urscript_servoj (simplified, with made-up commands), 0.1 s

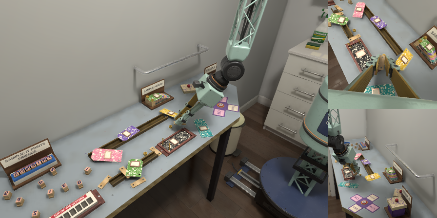R joints 40 48 126 9 -29 -8, 621 -534 63, 38 -42 -82, -67 -74 7, 19. Torso joints 158. Camera 1249 4 726, -56 -58 -59, -72 69 1
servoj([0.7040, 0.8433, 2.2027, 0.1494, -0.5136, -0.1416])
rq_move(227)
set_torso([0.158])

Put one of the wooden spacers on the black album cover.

servoj([0.6048, 0.8500, 2.1684, 0.4967, -0.5319, -0.2952])
rq_move(235)
